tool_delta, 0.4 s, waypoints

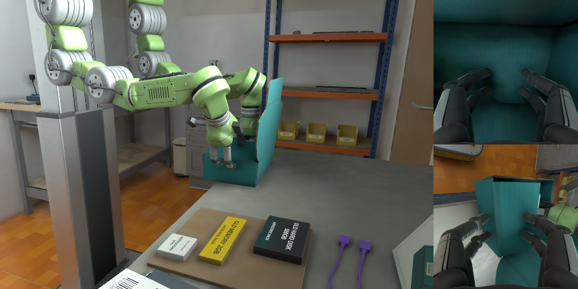R 39 250 818, 23 76 61, 28 -65 71, 57, tips 19 -36 147, 18 37 146, -18 36 146, -18 -36 146. L 107 321 950, 1 100 -1, 36 1 93, 50, tips 19 33 146, 18 -33 146, -18 -34 146, -18 32 146. Base. Camera 1189, 0 27 96, 100 -1 0

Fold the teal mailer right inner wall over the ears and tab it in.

R499498507509500500499t500500500i500499500m500503501r500500500 L503501513499501500506t499500501i500494502m500500501r500502501 B500500500
